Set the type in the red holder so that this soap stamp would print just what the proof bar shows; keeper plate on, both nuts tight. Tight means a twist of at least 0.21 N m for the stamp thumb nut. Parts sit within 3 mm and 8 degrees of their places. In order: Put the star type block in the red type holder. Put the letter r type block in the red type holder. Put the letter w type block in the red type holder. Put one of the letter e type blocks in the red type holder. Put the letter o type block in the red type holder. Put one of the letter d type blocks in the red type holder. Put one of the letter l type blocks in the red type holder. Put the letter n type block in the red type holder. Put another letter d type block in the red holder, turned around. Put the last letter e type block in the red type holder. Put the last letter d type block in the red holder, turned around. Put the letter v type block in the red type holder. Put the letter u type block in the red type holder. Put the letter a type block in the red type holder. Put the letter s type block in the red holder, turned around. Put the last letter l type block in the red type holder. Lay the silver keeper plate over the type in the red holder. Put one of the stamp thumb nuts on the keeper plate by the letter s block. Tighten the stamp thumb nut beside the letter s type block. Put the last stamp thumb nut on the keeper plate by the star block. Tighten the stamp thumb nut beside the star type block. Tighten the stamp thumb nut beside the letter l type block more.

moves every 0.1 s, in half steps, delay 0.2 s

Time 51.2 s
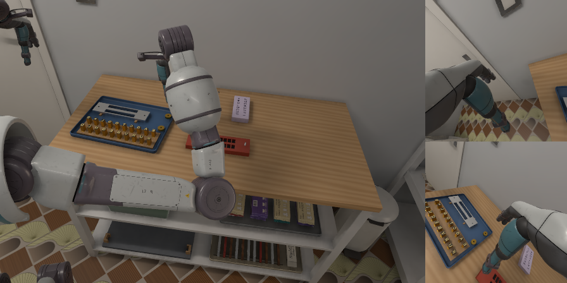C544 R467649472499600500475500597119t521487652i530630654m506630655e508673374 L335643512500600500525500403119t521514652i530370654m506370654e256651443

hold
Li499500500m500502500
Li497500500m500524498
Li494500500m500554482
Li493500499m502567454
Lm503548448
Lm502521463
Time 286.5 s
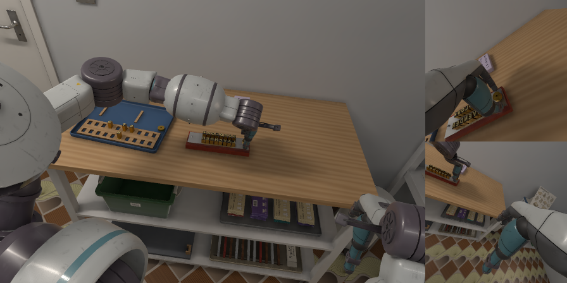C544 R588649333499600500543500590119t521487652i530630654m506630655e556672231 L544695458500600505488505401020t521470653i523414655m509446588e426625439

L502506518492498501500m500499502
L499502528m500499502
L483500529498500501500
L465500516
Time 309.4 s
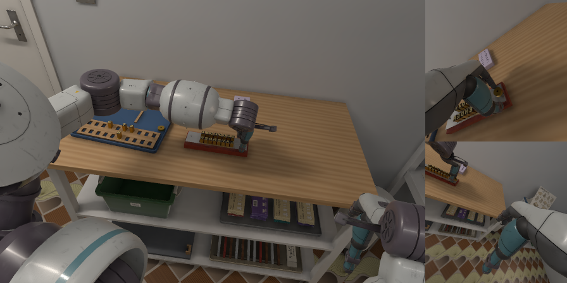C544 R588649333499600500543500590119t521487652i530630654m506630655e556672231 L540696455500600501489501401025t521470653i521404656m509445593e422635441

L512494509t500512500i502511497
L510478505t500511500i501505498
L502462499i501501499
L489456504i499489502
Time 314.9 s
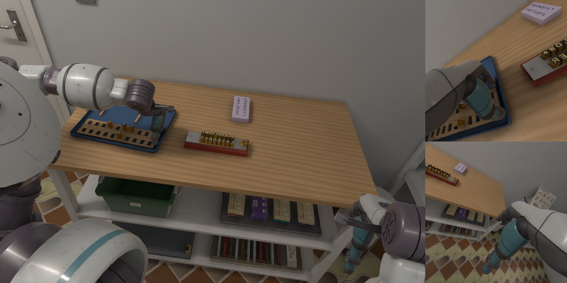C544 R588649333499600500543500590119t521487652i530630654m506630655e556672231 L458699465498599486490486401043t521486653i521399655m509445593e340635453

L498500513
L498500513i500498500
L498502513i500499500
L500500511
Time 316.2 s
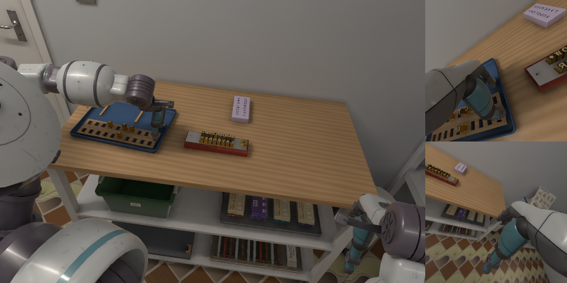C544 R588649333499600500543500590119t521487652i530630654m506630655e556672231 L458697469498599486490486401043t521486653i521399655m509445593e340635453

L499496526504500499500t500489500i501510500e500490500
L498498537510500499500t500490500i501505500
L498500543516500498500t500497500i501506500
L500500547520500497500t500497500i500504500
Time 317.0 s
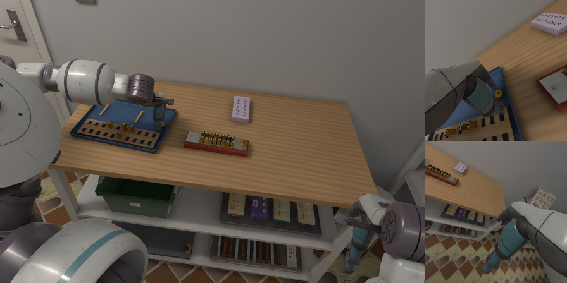C544 R588649333499600500543500590119t521487652i530630654m506630655e556672231 L458696482500600499490499400023t521472653i522412655m509445593e339634453

L499500509t500501500i500498500m500500502
Li500499500
hold
hold
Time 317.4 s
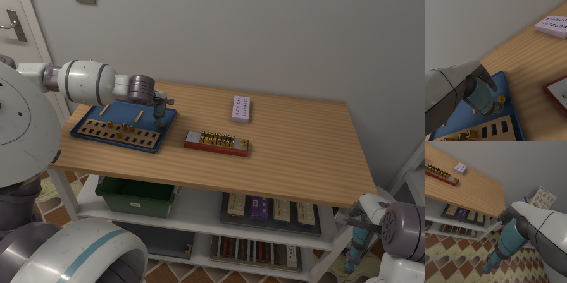C544 R588649333499600500543500590119t521487652i530630654m506630655e556672231 L458696486500600504490504401020t522470653i523415655m509446592e339634453

L500500500500498500500
L501504497500492500500
L501508496500488500500
L501512496500484500500
L501512496500484500500
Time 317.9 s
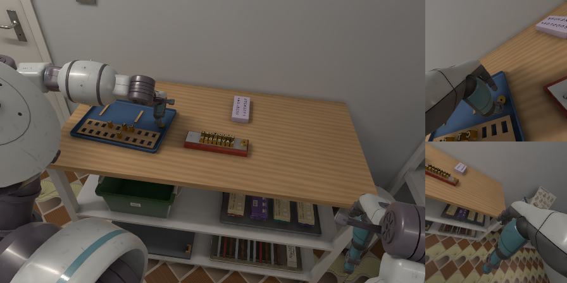C544 R588649333499600500543500590119t521487652i530630654m506630655e556672231 L458696486500600504492504400021t522471653i523413655m509446593e339634453

L502512493500484500500
L500510494500484500500
L501510497
L500510500
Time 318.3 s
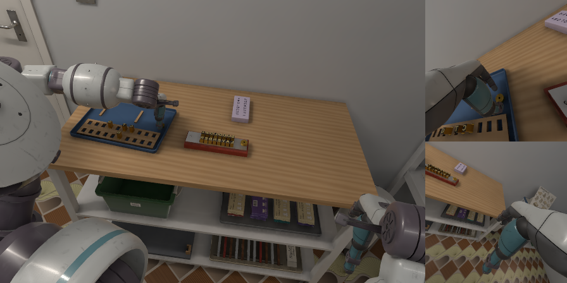C544 R588649333499600500543500590119t521487652i530630654m506630655e556672231 L458699485500600504503504400021t522471653i523413655m509446593e343636453

L500512500
L500512500
L500510500
L500510500e503496501
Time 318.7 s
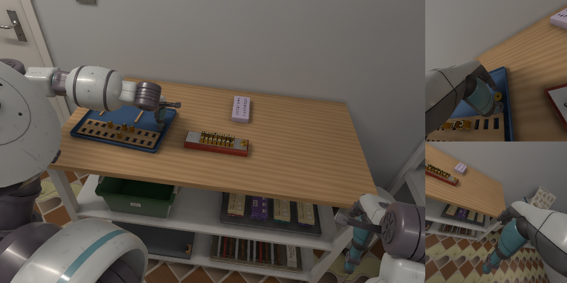C544 R588649333499600500543500590119t521487652i530630654m506630655e556672231 L458701485500600504508504400021t522471653i523413655m509446593e344638453

Le503496501
L500500500
Lt500501501
hold
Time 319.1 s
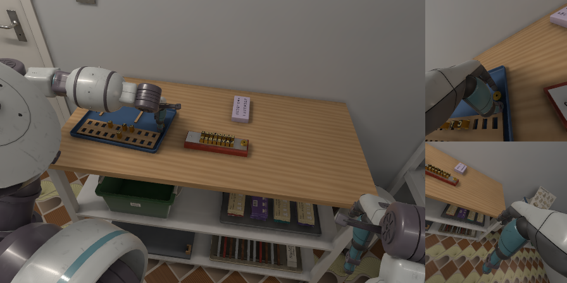C544 R588649333499600500543500590119t521487652i530630654m506630655e556672231 L458702484500600504508504400020t522470653i523413655m509446593e344637454

hold
hold
hold
Lt500497500i500502500
L500504500t500495500i500505500
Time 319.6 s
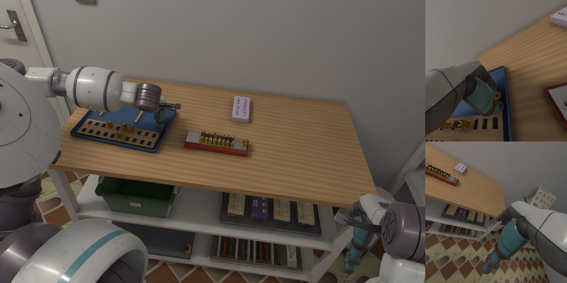C544 R588649333499600500543500590119t521487652i530630654m506630655e556672231 L458702485500600504508504400020t522470653i523413655m509446593e344637454

Lt500494500
Lt500494500i500505500
Lt500494499i501505500
Lt500493499i501505500
Lt500492499i501505500
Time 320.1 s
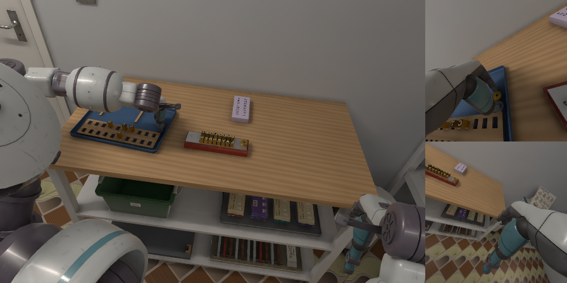C544 R588649333499600500543500590119t521487652i530630654m506630655e556672231 L458702484500600504508504400016t521468654i523418655m509446593e344637454

Li499500500
Lt500497499i500502499
Lt501493498i501507498m500500498
Lt501489497i502512497m500501496
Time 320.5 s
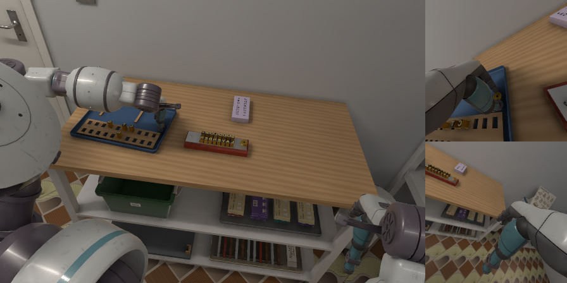C544 R588649333499600500543500590119t521487652i530630654m506630655e556672231 L458702484500600504508504400011t521465654i524422655m509446593e344637454

Lt501487497i502512497
Lm500500496
Lm500500496
L499502503m500500496
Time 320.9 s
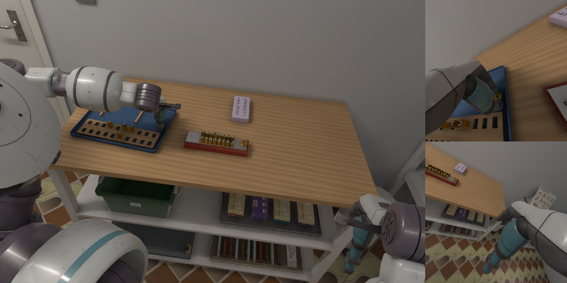C544 R588649333499600500543500590119t521487652i530630654m506630655e556672231 L458702484500600504508504400010t521465653i524424654m509446590e344637454

L499498503m500500496
L501492502
L500484500t501487497m500500496
L500476500
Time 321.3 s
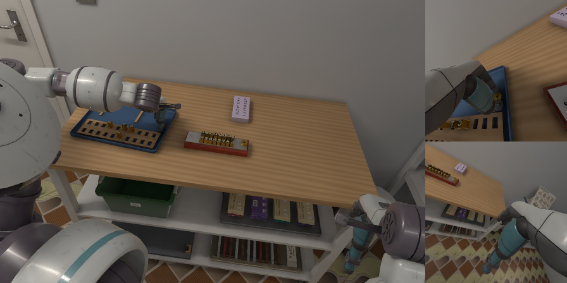C544 R588649333499600500543500590119t521487652i530630654m506630655e556672231 L458702484500600504508504400010t521465653i524424655m509446585e344637454

L500470500m500500496
L500464500
L499460498501496502500t502487497m500499498
L503456497500492500500
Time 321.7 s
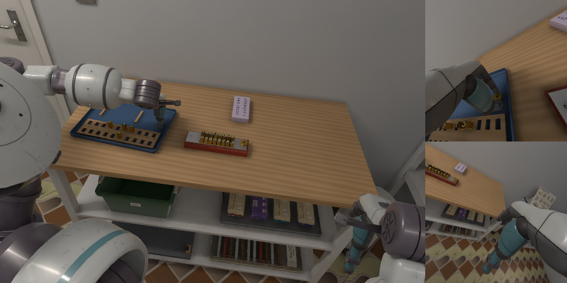C544 R588649333499600500543500590119t521487652i530630654m506630655e556672231 L458697485500600504508504400009t521465653i524424655m509446581e344636454

L523454488500484500500
L546458475500478500500
L567470462501472502500e600476512
L577484454499468503500e615456508
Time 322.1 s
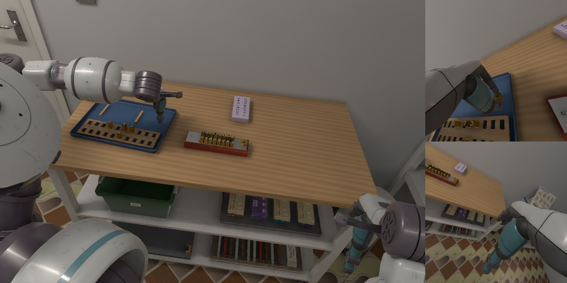C544 R588649333499600500543500590119t521487652i530630654m506630655e556672231 L459689484500600504514504401010t521464653i524424655m509445579e347633454

L581494452499466503500e621440502
L580500455499466503500e625440494
L578504456501468502500e622440486
L574510457501472502500e614448481
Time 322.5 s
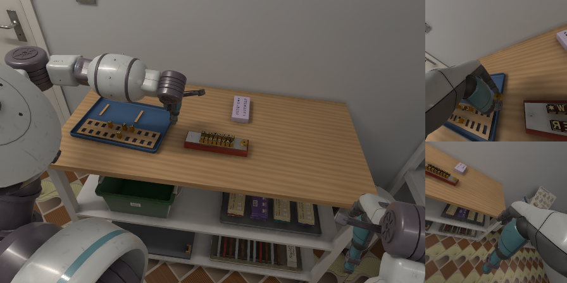C544 R588649333499600500543500590119t521487652i530630654m506630655e556672231 L474685475499600504534504406010t521464653i524424655m509445579e368626456

L563516463500478500500e595456479
L548524473500486500500e570470482
L526524484500494500500e542478487
L511520494e523484492
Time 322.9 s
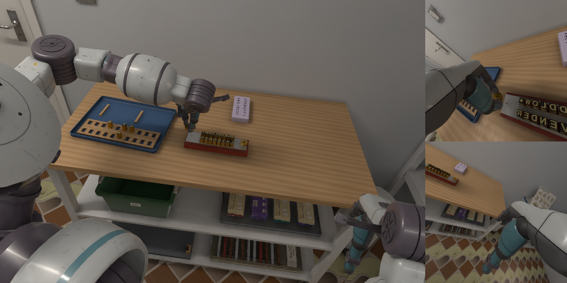C544 R588649333499600500543500590119t521487652i530630654m506630655e556672231 L488687466498600504552504415010t521464653i524424655m509445579e391615452

Le508492497
hold
hold
hold
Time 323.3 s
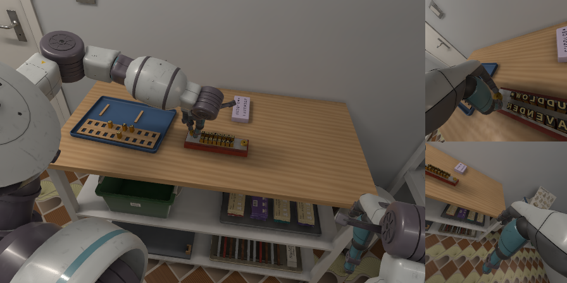C544 R588649333499600500543500590119t521487652i530630654m506630655e556672231 L492691464497600504555505417010t521464653i524424655m509445579e397612450

L498490501e497488499
L498482501e497474497
L494484506e494470496
L489496510e492472496
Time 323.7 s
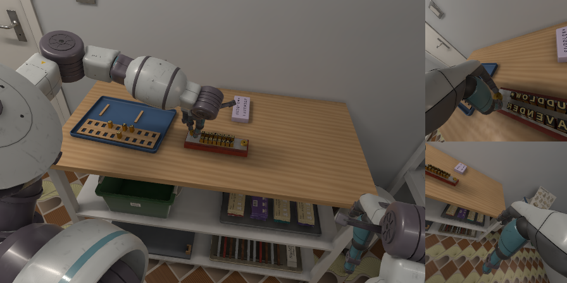C544 R588649333499600500543500590119t521487652i530630654m506630655e557673231 L492690465498600504555504416010t521464653i524424655m509445579e397611450

L489510510e496490499
L495514504e496502501
L498512501e503508501
Le500500500
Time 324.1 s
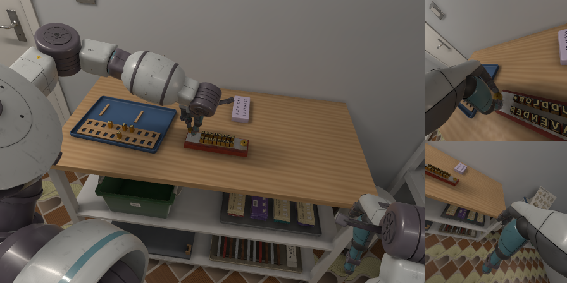C544 R588649333499600500543500590119t521487652i530630654m506630655e556673231 L490689466498600504555505416010t521464653i524424655m509445579e396606449

L500500500
hold
Lt503487497m500499500
L500504500
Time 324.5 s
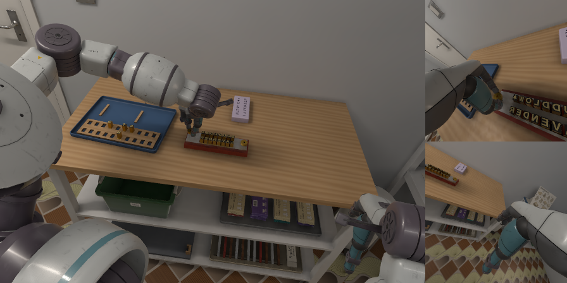C544 R588649333499600500543500590119t521487652i530630654m506630655e556672231 L490690466498600504555504416010t521464653i524424655m509445579e396606450

L500508500
L499510498
L500510500
L500508500
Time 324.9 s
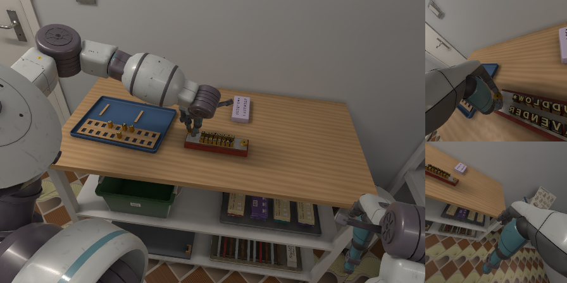C544 R588649333499600500543500590119t521487652i530630654m506630655e556672231 L490691466498600504555504416010t522464653i524424655m509444579e396607450

L500506500
L502504499
L500504500
L500504500
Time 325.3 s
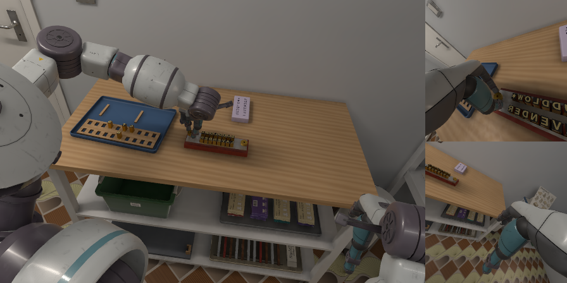C544 R588649333499600500543500590119t521487652i530630654m506630655e556672231 L490693466498600504555504416010t522464653i524424655m509444579e396608450

L500504500
L500500500
hold
hold
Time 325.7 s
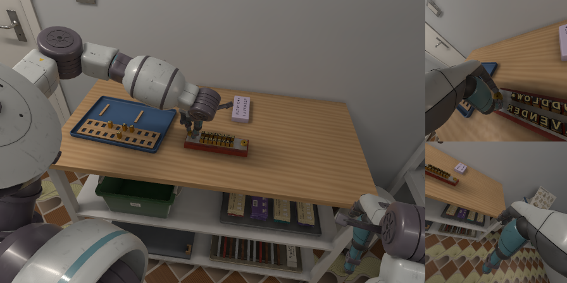C544 R588649333499600500543500590119t521487652i530630654m506630655e556672231 L490694466498600504555504416010t522464653i524423655m509444579e397609450

hold
hold
hold
hold
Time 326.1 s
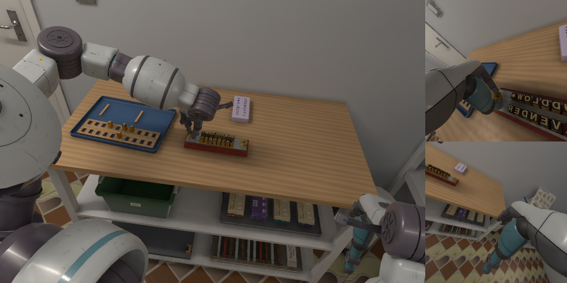C544 R588649333499600500543500590119t521487652i530630654m506630655e556672231 L490694466498600504555504416010t522464653i524423655m509444579e396608450

L498498501
L496496499
hold
L498500501
L500504500
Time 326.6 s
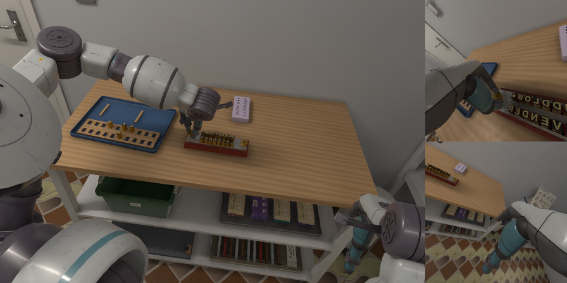C544 R588649333499600500543500590119t521487652i530630654m506630655e556672231 L489693466498600504555504416010t522464653i524423655m509444579e396608450

L500506500
L500504500
L500500500
hold
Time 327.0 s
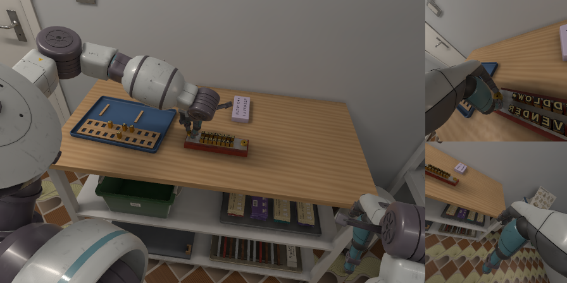C544 R588649333499600500543500590119t521487652i530630654m506630655e556672231 L489694466498600504555504416010t522464653i524423655m509444579e396609450

hold
hold
hold
hold
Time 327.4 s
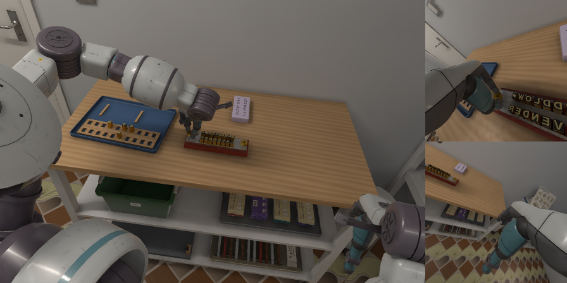C544 R588649333499600500543500590119t521487652i530630654m506630655e556672231 L489693466498600504555504416010t522464653i524423655m509444579e396609450

Lt500488497
L504496499
L506494498
L506496498
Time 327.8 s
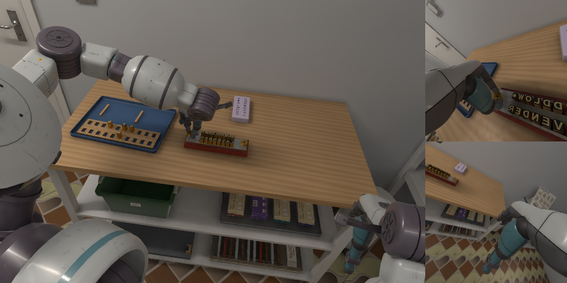C544 R588649333499600500543500590119t521487652i530630654m506630655e556672231 L489693466498600504555504416010t522464653i524423655m509444579e396609450

L502502499
L500506500
L500506500
L500504500
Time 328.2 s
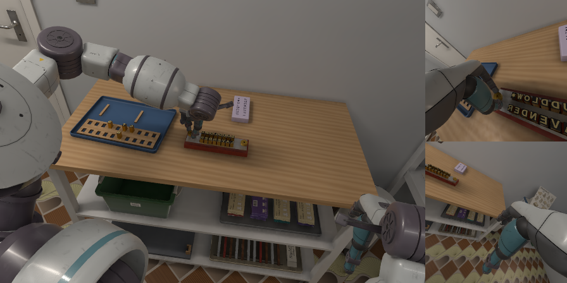C544 R588649333499600500543500590119t521487652i530630654m506630655e556672231 L490693466498600504555504416010t521464653i524423655m509444579e397608450

L502504499
L500506500
L500506500
L500500500
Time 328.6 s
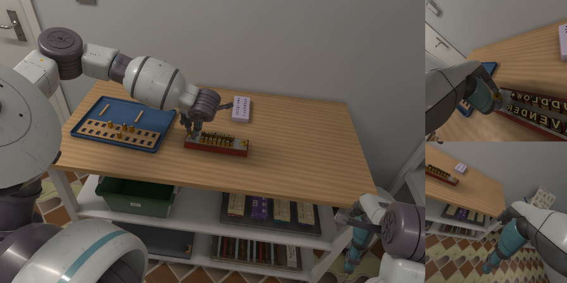C544 R588649333499600500543500590119t521487652i530630654m506630655e556672231 L490694466497600504555505416010t521464653i524423655m509444579e397609450

hold
Lt503488497
L502500499
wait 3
L502500499500512500500
L502500499500528500500
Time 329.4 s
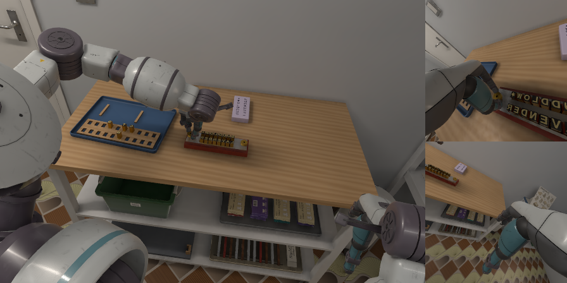C544 R588649333499600500543500590119t521487652i530630654m506630655e556672231 L490694466498600504555504416010t521463653i524423655m509444579e397609450

L500502500500544500500
L501502502499554498500
L501502502499558498500
L501504502499560498500
